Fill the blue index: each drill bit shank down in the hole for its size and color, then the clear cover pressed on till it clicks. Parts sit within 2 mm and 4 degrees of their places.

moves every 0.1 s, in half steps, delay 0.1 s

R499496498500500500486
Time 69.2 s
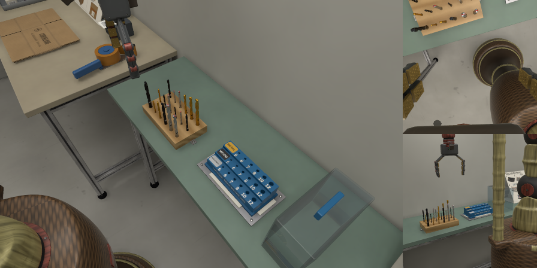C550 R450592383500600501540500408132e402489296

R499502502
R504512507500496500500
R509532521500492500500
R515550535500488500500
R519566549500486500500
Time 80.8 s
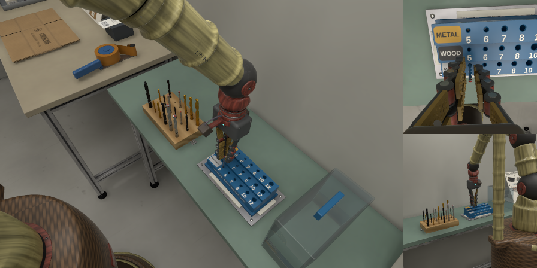C550 R513653356500600500560500420012e448513315

hold
R499484498
R499466498
R498444499
R493432504
R478432525
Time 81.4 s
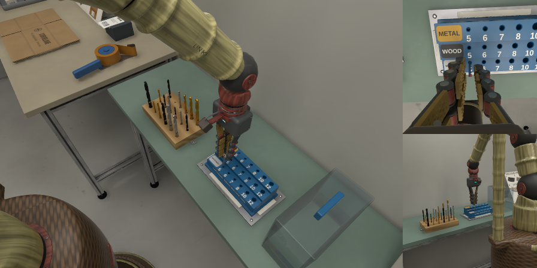C550 R513648356500600500560500420012e445510313

R462446547
R447462570
R437476582
R432488587
R429494588
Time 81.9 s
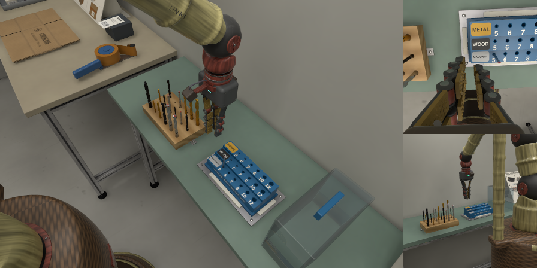C550 R503636370500600499560499420012e437506316

R429498588
R432500587
R435504583
R439510576
R450530559
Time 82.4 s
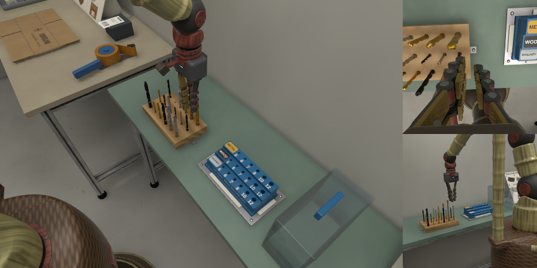C550 R486636393500600499560499420012e431508326

R466550538
R483564516
R495566503
R501550498
R499532496
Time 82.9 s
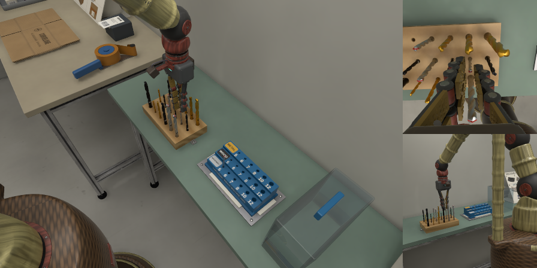C550 R478649403500600499560500420012e431514335

hold
R497502495
hold
hold
hold
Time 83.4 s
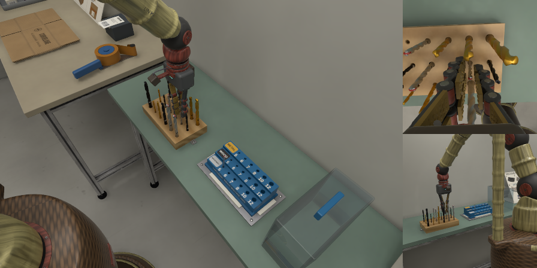C550 R478654402500600500560500420012e432516337

hold
hold
hold
R499496498500500500488
hold
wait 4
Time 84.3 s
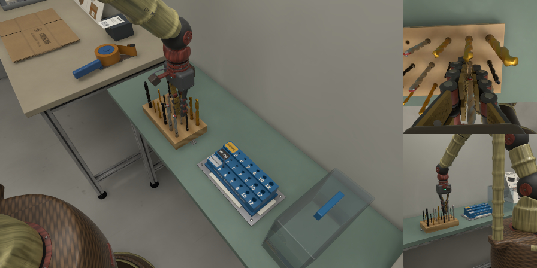C550 R478654402500600500560500420005e433516337

hold
hold
hold
hold
R499482498
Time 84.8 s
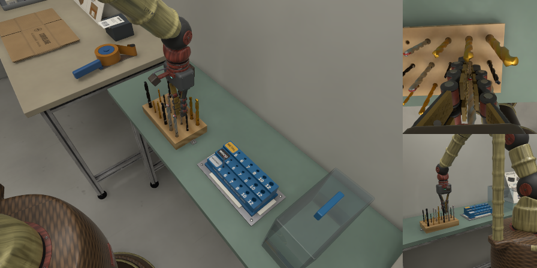C550 R478654402500600500560500420004e432516337

R499462498
R501428498
R499406496
R499396498
R501404496
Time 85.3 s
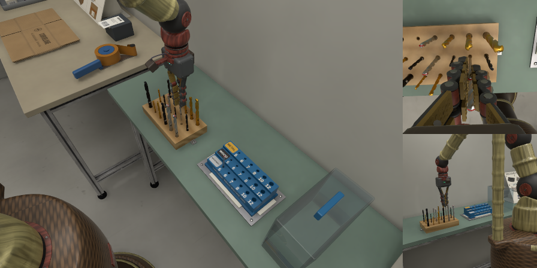C550 R478640402500600500560500420004e429511332

R511422484
R524438467
R542454439
R558462419
R567474405
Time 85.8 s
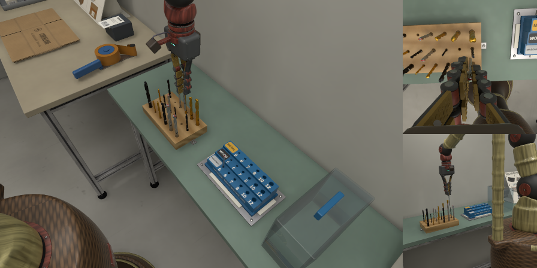C550 R485623394500600500560500420004e426504323

R567480403
R567488403
R567490403499500498500
R569498403
R569504405
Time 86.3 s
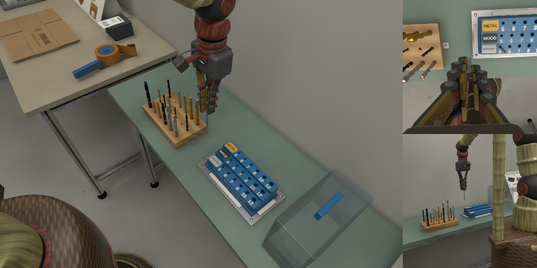C550 R502620370500600501560501420004e430501312

R563522410
R556540418
R540558441
R522562465
R508550486
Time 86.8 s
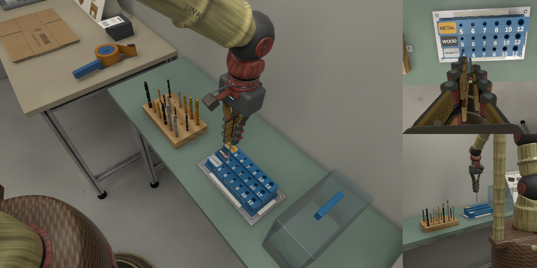C550 R516629351499600500560501420004e439503306

R500534494
R497514497
hold
hold
hold
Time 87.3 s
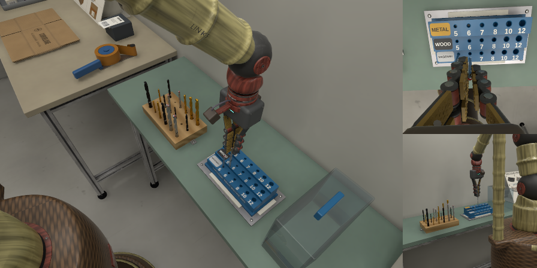C550 R517636350500600500560500420004e442506308

hold
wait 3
R501512496
R501528496
R499540498
R499538498
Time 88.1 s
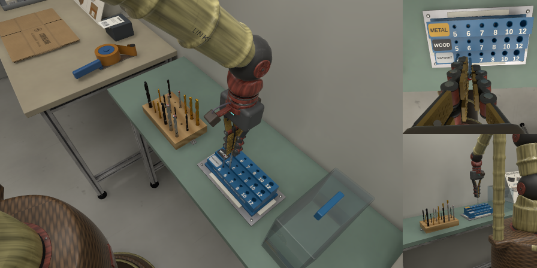C550 R517639350500600500560500420004e443507308

R497532497
R499526498
R499526498
R499530496
R499524498
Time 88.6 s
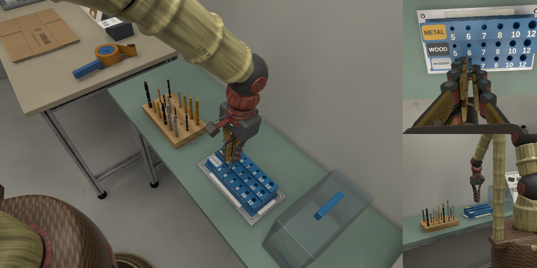C550 R517648350500600500560500420004e447511310

R499514498
hold
hold
R499498498502500501510
R499498498502500501507
